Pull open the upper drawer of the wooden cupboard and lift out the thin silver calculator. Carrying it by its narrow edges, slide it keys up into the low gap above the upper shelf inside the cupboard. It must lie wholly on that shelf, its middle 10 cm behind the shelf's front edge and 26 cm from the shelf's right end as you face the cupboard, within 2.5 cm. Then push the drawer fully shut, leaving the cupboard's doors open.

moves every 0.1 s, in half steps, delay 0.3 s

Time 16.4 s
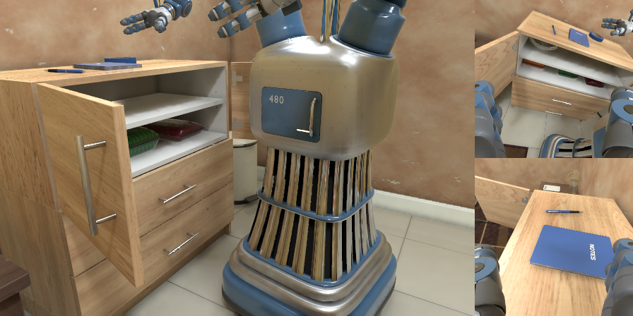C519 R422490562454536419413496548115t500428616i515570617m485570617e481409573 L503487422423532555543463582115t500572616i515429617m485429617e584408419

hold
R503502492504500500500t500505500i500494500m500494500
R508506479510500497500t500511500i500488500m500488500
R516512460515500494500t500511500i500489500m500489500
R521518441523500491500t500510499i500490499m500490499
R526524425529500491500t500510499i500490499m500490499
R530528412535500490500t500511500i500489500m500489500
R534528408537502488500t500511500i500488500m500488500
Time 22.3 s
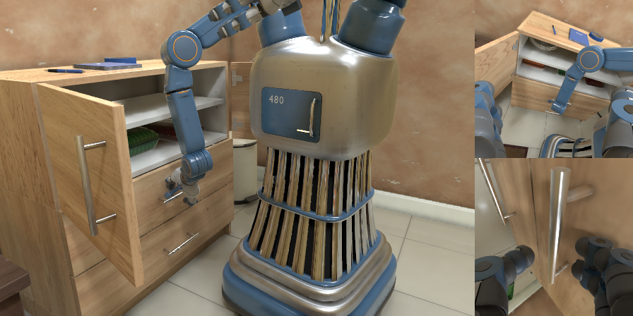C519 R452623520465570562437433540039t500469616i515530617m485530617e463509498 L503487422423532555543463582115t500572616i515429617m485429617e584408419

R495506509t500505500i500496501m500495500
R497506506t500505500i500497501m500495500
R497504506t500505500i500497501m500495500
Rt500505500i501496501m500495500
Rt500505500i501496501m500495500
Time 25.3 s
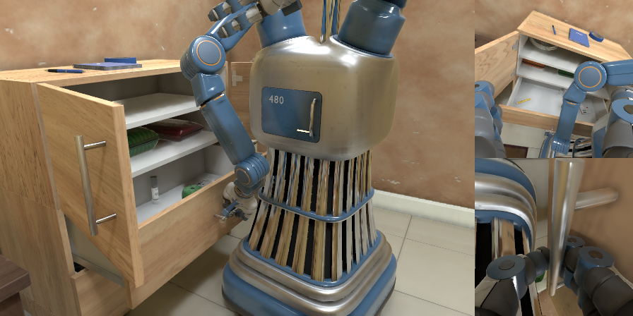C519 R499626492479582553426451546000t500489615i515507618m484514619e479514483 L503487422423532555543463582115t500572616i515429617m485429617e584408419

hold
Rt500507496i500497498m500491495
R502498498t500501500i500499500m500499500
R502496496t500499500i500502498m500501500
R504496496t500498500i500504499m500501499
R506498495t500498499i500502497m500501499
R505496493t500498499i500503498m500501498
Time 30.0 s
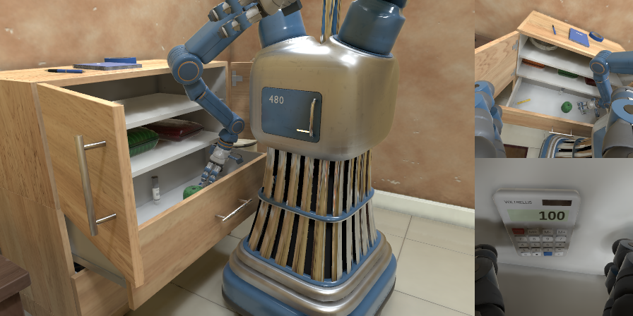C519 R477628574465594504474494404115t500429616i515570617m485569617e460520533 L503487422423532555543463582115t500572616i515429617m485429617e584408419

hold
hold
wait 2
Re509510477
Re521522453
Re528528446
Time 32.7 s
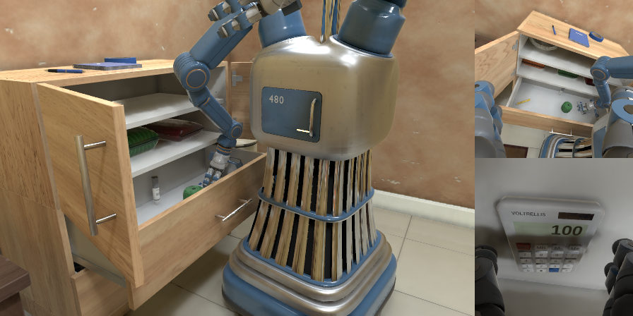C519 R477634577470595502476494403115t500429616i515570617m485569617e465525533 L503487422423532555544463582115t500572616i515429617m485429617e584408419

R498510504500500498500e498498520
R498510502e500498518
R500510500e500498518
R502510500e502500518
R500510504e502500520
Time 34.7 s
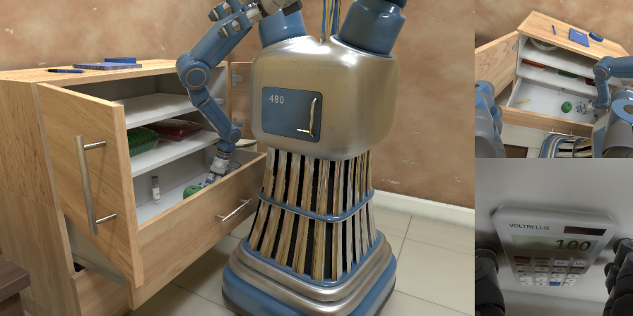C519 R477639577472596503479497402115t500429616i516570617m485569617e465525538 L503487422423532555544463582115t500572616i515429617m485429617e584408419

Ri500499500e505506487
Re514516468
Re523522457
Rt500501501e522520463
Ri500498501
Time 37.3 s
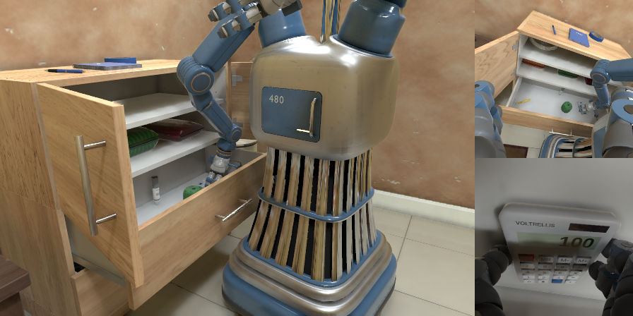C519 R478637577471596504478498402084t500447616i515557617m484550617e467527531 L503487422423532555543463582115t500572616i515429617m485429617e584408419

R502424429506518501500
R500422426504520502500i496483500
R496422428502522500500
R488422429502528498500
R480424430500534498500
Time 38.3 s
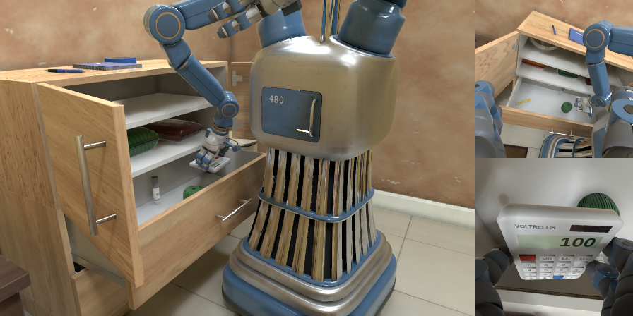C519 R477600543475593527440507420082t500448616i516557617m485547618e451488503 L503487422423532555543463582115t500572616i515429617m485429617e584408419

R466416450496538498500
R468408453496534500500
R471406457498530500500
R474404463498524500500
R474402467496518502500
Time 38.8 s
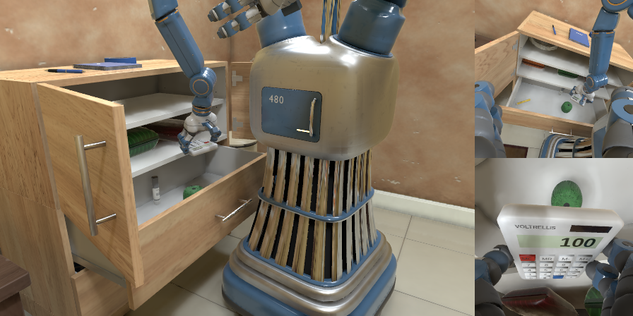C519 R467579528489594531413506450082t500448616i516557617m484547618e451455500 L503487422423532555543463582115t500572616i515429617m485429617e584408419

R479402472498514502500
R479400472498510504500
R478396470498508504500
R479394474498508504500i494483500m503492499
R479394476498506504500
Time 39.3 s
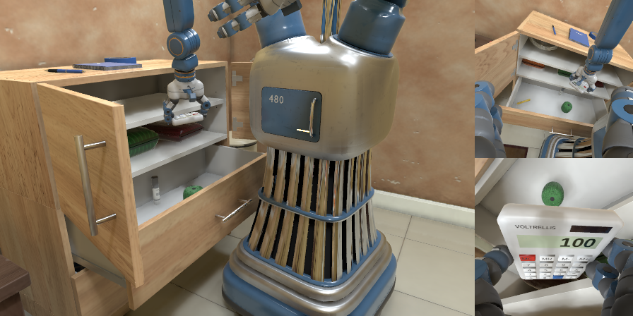C519 R460552518494595530405504470082t500448616i516557617m484547618e473426485 L503487422423532555544463582115t500572616i515429617m485429617e584408419

R480398480498506504500e593476483
R479400490500506504500
R479404506500506504500
R480426537
R481450567500500502500
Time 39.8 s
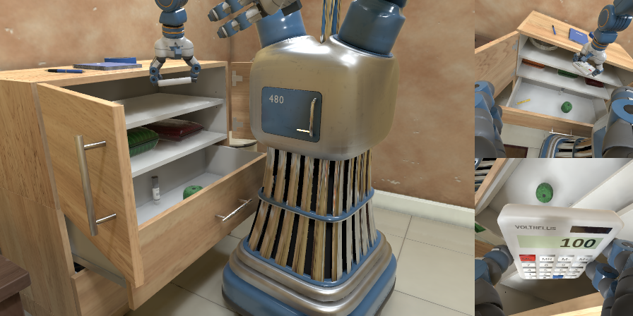C519 R455523511493596526403499478082t500448616i515558617m484547618e507415472 L503487422423532555544463582115t500572616i515429617m485429617e584408419

R486478588500498502500
R491500602502496502500
R492510610502494500500e433472566
R494512607502494500500e430476576
R493518593e432480578
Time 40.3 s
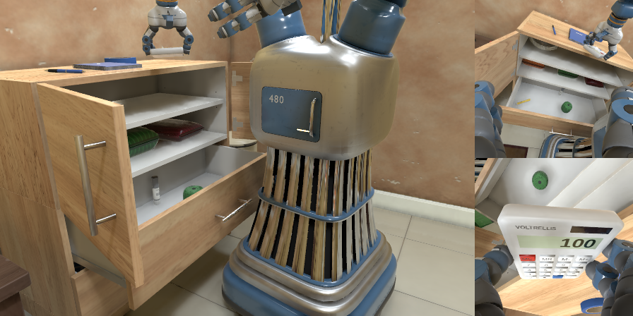C519 R450506523491596525402496480082t500448616i515558617m484547618e509406481 L503487422423532555544463582115t500572616i515429617m485429617e584408419

R489524578500498502500e438490574
R488524554e450500556
R489520531e466504534
R496510515e482504516
R498502504i493482500m504492499e496502504
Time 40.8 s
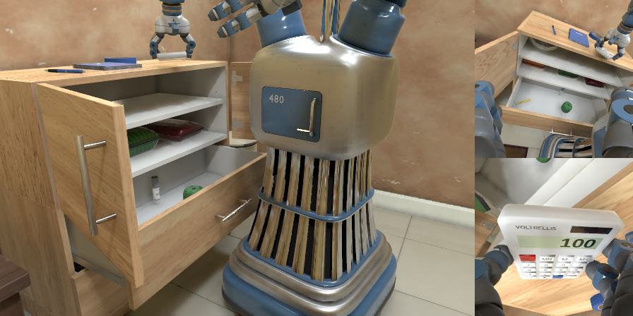C519 R447511550489596525403496476082t500448616i515558617m484547618e490399502 L503487422423532555544463582115t500572616i515429617m485429617e584408419

hold
hold
hold
R502500500504500502500
R502502500506500503500
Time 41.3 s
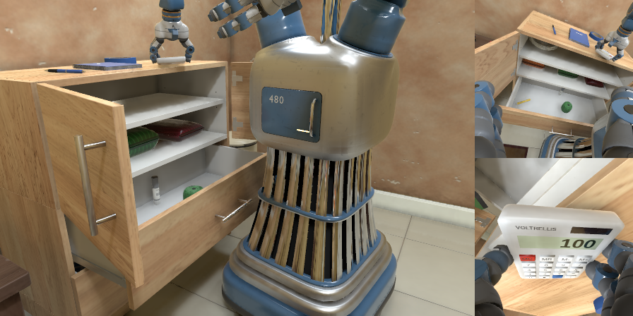C519 R446514554489596526403496476082t500448616i514558617m484547618e485400507 L503487422423532555543463582115t500572616i515429617m485429617e584408419

R502502500506500503500
R502502500508502503500
R502502498508502503500
R502502498506500503500
R502504500506500503500
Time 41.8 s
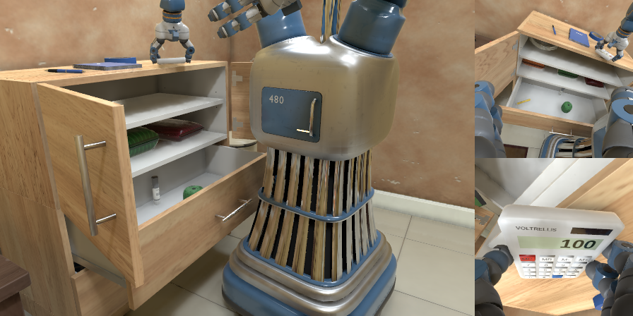C519 R446514554488595529403495476082t500448616i514558617m484547618e485401505 L503487422423532555543463582115t500572616i515429617m485429617e584408419

R502508500
R502508500502500502500
R500508500
R500508500
R500498500i496482500
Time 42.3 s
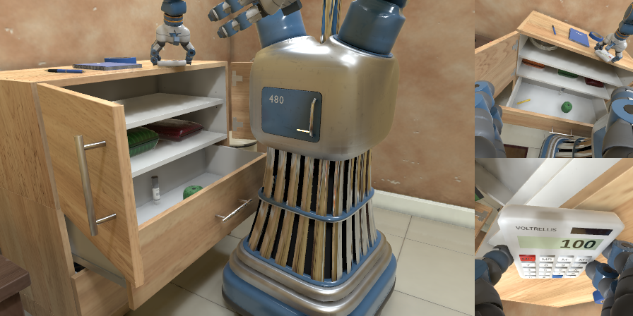C519 R447516554485592535403494476082t500448616i514558617m485547618e485403501 L503487422423532555543463582115t500572616i515429617m485429617e584408419

hold
hold
hold
hold
hold
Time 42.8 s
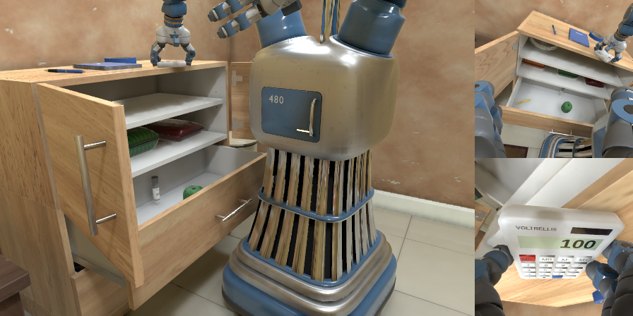C519 R446516554485592536403493476082t500448616i514558617m485547617e485403501 L503487422423532555543463582115t500572616i515429617m485429617e584408419

Rt500511500i498488501m502494500 L502500496
Rt500503500i499496500m501498500 L503500492
R500498500502500500500t500499500i500501500m500501500 L506500483
Rt500498500m500502500 L507498477
R502498500504502502500t500498500i500501500m500503500 L509498469
R502498502504502502500t500498500i500502500m500503500 L512500464
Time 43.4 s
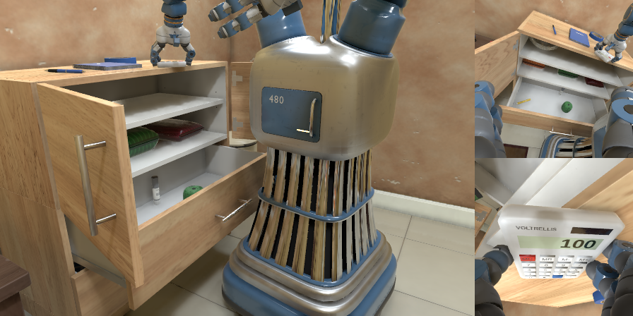C519 R446516554485592536403493476083t500447616i514558617m485548617e485403501 L503487421423532555543463582115t500572616i515429617m485429617e584408419

R502496498506502501500t500493500i500506500m500509500 L514500460
R501496492510502503500t500489500i500511500m500515500 L513500458
R504496485517502506500t500490501i500507501m500515500 L513500454
R506496479521504508500i501503501m500511499 L513500454
R505496475527506507500t500495500 L513500456
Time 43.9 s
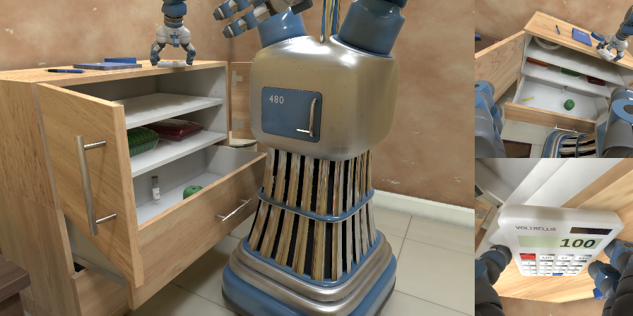C519 R447516554484591540403493477090t500443616i514562617m485551618e486405496 L506487412423532555544463582115t500572616i515429617m485429617e584410416

R505496475531506509500i501498501 L513500456
R506498481531506511500i500498500 L511500458
R505502487531506511500m500501500 L510498465
R501504492531506509500 L509498471
R501506494531506509500 L509500475
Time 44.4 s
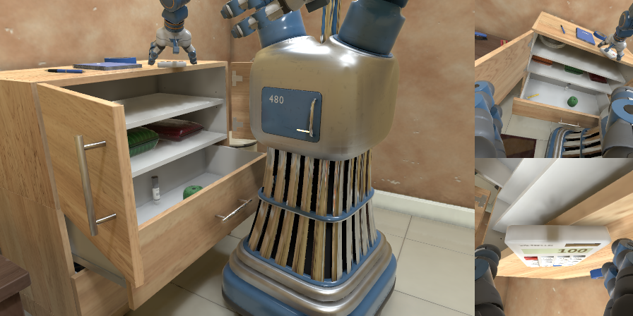C519 R448515548481578560403492479113t500432616i515569618m485566617e497424469 L510487400423532555543463582115t500572616i515429617m485429617e585414413

R502506496529506509500 L506500481
R502504500523506507500 L503498490
R502504500517504504500 L502498496
R500504498510502503500
L500500500
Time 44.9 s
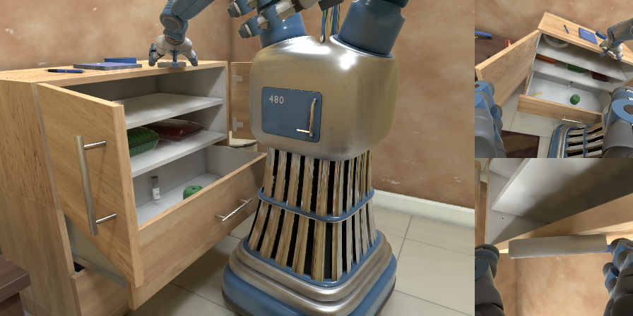C519 R449516545479555581402488482114t500431616i515567618m485567617e514461452 L512487391423532555544463582115t500572616i515429617m485429617e585418410

hold
hold
hold
Rt500503500i500497500m500497500
Rt500509500i500492500m500491500
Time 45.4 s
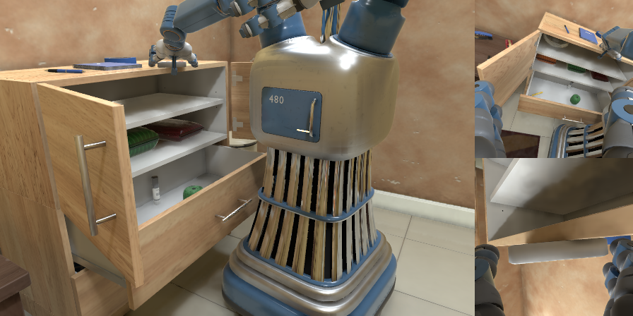C519 R449517545479547586402487483114t500431616i515567618m485567617e518471451 L512487391423532555544463582115t500572616i515429617m485429617e584418410

Rt500512500i500488500m500488500
Rt500511500i500489500m500488500
Rt500511500i500489500m500488500
Rt500511500i500504500m500489500
Rt500502500i500499500m500499500
Rt500506501i500492501m500498501
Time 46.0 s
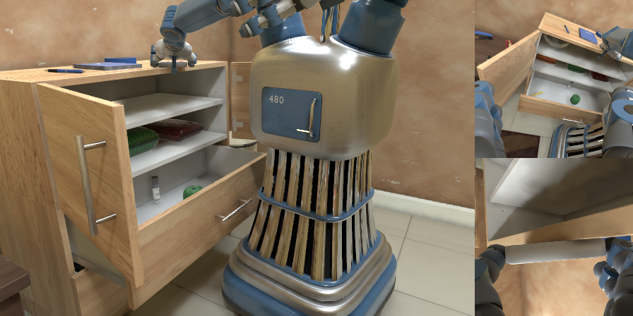C519 R449517545479547586402487483090t500443616i515556618m485555617e518471451 L512487391423532555544463582115t500572616i515429617m485429617e584418410

Rt500509501i500483501m500494501
Rt500511500
Rt500514499i500483499m500491499
Rt500514499i499482500m500493499
Rt500515499i499480499m500493499
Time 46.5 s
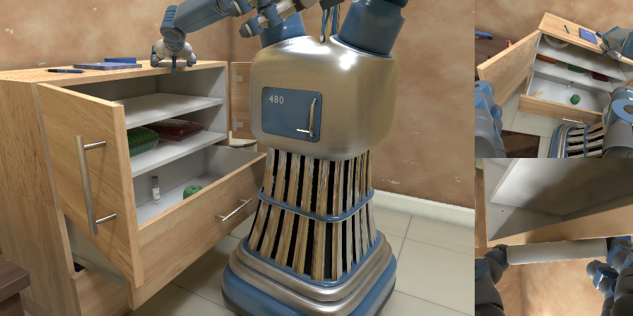C519 R449517545479547586402487483082t500447617i515556618m485547618e518471451 L512487391423532555544463582115t500572616i515429617m485429617e584418410

Rt500515498i499479499m500495499
hold
R500498500502500500500
R502490496506500499500t500513499i498480500
R504484485508500501500t500512499i498481500m500501500
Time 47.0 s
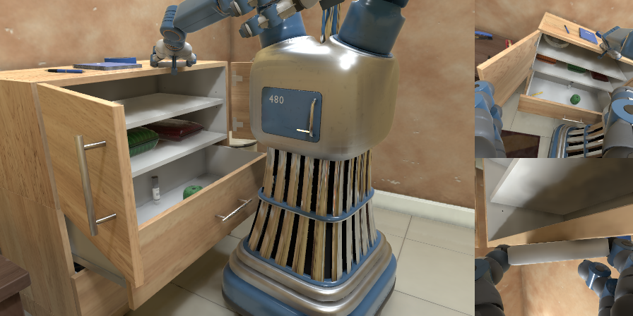C519 R449517545479547586402487483075t500450616i516557617m485538617e518471451 L512487391423532555544463582115t500572616i515429617m485429617e584418410

R512484464506504501500t500511499e536498498
R522488445504508502500t500510499i497482500m500502500e544476497
R532492426502512502500e550468498
R536494411500514500500i496481500e549468503
R538494407500514500500t500510500i496480500e545468503
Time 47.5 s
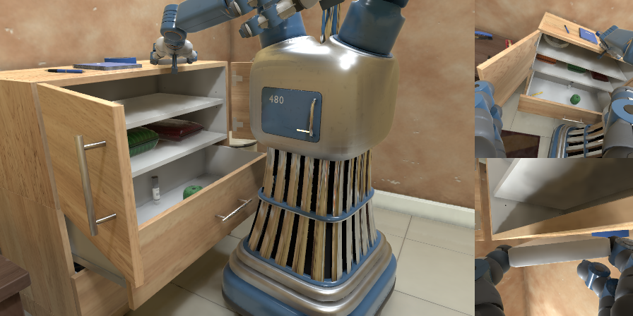C519 R451514539481543588402487485075t500450616i517558617m485537617e524473451 L512487391423532555544463582115t500572616i515429617m485429617e584418410

R538498411500514500500e537482506
R538516427500514500500
R535532452500510500500e516502502
R530554482t500512499e502498500
R529578511498500498500t500513499i497480500m500499500e508532501 Le498494496
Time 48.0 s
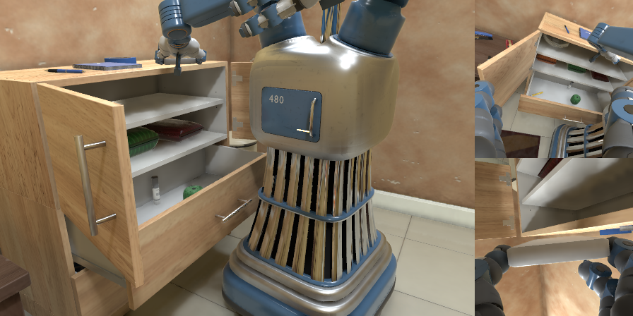C519 R461514515491543590401487497076t500449616i516557617m485539617e536465452 L512488391423532555543463582115t500572616i515429617m485429617e584418410

R527590529500496500500e513562505
R520592538500494500500e507564505
R506584552498488500500i496481500
R491574565498480500500t500512499i496482500m500501500
R470554574500474500500
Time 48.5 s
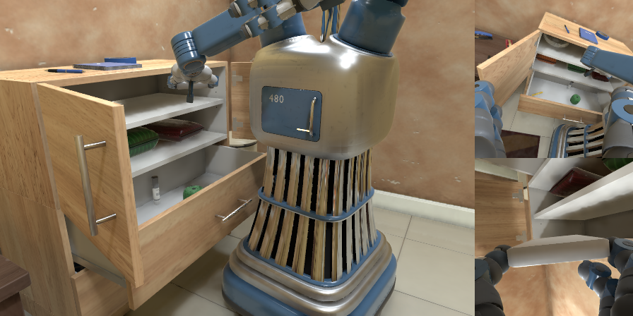C519 R469533515492542590401487498076t500449616i516557617m485538617e540473452 L512487391423532555543463582115t500572616i515429617m485429617e584418410

R453534580500470500500
R443520581498468500500t500511500i497483501
R439512579498468500500
R442508575500468500500t500510500i497482501
R447506566500470500500t500511499i497480500
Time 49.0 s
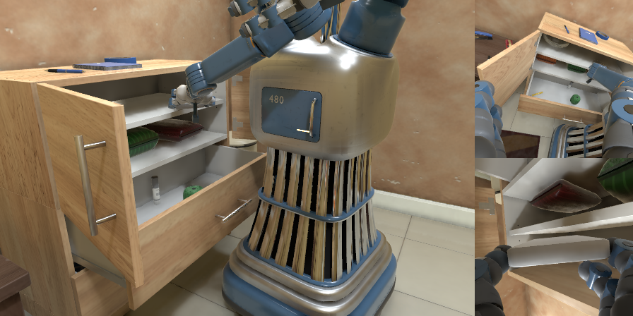C519 R462549535472543586404487476076t500449616i516557617m485539617e536486454 L512487391423532555544463582115t500572616i515429617m485429617e584418410

R452504558500472500500t500512499i497479500
R457500549500476500500m500499500
R463500543500478500500
R466500540500480500500i496480500
R474500533500484500500e440510525
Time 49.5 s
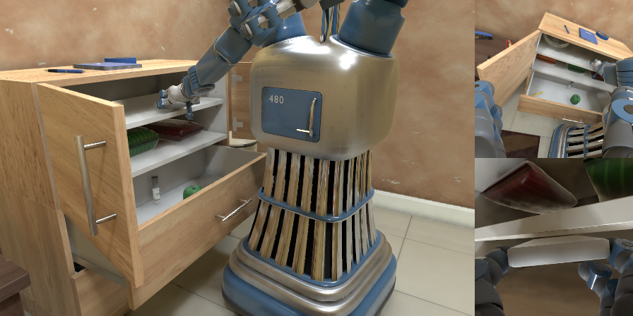C519 R447552554450543575414487450076t500449616i516557617m485539617e512490455 L512487391423532555543463582115t500572616i515429617m485429617e584418410

R481500524500488502500e452504520
R489500513500494502500t500511499i497482500m500501500
hold
hold
Rt500510500i497480500
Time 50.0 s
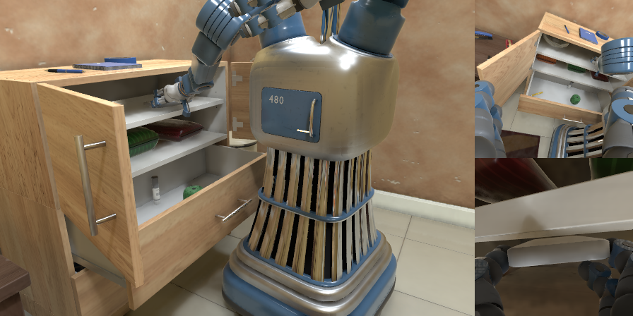C519 R439552563439543567423487438076t500449616i515557617m485538617e493491461 L512487391423532555543463582115t500572616i515429617m485429617e584418410

hold
R500502500
R500506500e496500502
R500508500t500512499i497480500m500499500e489496505
R500508500e491498505
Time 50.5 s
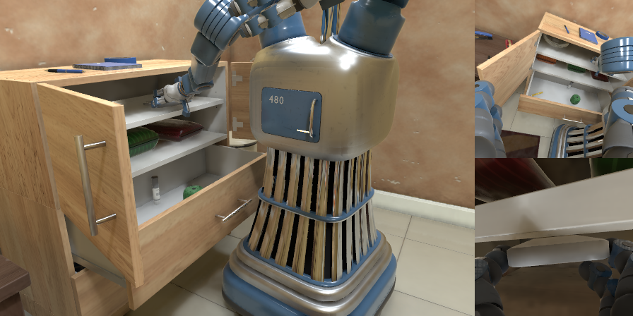C519 R439552563439543567423487438077t500449616i515557617m485539617e492491462 L512487391423532555544463582115t500572616i515429617m485429617e584418410

R500508502e493502505
R500510500e493502505
R500498500i497482500e502500500
R500498500e502500500
hold
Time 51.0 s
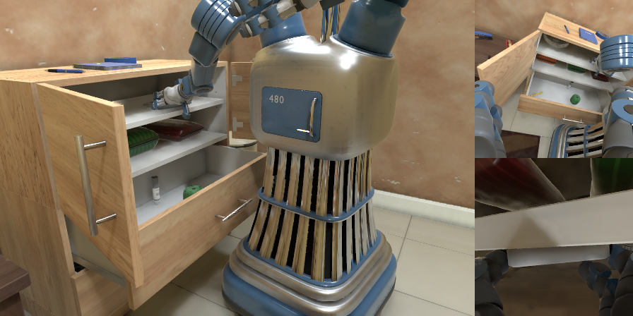C519 R439554563439542567423487438076t500449615i515557617m485538617e490491463 L512487391423532555544463582115t500572616i515429617m485429617e584418410

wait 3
Rt500508500i498487501
Rt500502500i499496501
Rt500499500i500501500m500501500
Rt500498500i500501500m500502500
Rt500498500i500501500m500503500
Rt500497500i500502500m500503500
